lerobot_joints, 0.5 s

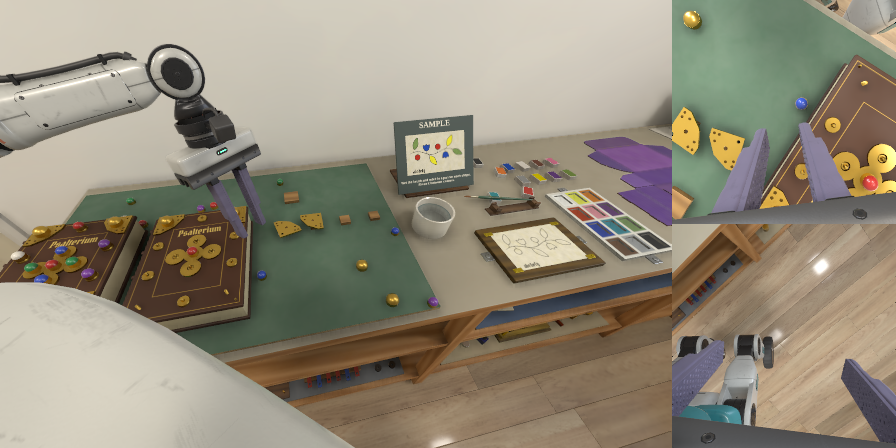R joints 152 67 -116 119 -55 107 -119, 311 -309 295, 0 0 -100, -17 -98 0, 128. L joints 96 80 -89 113 106 -92 -67, 372 342 125, -5 -22 -97, -98 18 1, 33. Torso joints 331. Base. Head 27 46. Camera 142 37 481, 62 32 -72, 46 -89 0
{"right_j1.pos": 152.0, "right_j2.pos": 67.3, "right_j3.pos": -115.8, "right_j4.pos": 118.5, "right_j5.pos": -54.7, "right_j6.pos": 107.5, "right_j7.pos": -118.5, "right_grip.pos": 100, "left_j1.pos": 96.4, "left_j2.pos": 80.0, "left_j3.pos": -89.3, "left_j4.pos": 112.6, "left_j5.pos": 105.9, "left_j6.pos": -91.5, "left_j7.pos": -66.8, "left_grip.pos": 26, "t1.pos": 331.1, "forward.pos": 0.0, "left.pos": 0.0, "turn_left.pos": 0.0, "pan.pos": 27.1, "tilt.pos": 46.0}

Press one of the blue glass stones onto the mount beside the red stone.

{"right_j1.pos": 152.0, "right_j2.pos": 67.4, "right_j3.pos": -115.8, "right_j4.pos": 118.5, "right_j5.pos": -54.7, "right_j6.pos": 107.5, "right_j7.pos": -118.6, "right_grip.pos": 100, "left_j1.pos": 97.4, "left_j2.pos": 50.8, "left_j3.pos": -91.7, "left_j4.pos": 97.8, "left_j5.pos": 101.3, "left_j6.pos": -89.3, "left_j7.pos": -57.8, "left_grip.pos": 26, "t1.pos": 331.3, "forward.pos": -0.1, "left.pos": 0.0, "turn_left.pos": 0.0, "pan.pos": 27.1, "tilt.pos": 46.0}
